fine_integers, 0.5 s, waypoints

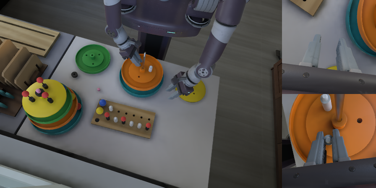R 277 -66 104, 12 57 -82, 98 -22 -1, 17. L 437 114 122, 14 -40 -91, -94 -33 0, 32. Base. Camera 837 -24 887, -44 0 -90, -16 98 8
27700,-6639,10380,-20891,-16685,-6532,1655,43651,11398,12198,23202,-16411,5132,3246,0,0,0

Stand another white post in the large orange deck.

27664,-6857,11021,-20892,-16680,-6545,3155,43625,11406,12224,23202,-16414,5136,3246,-18,28,1
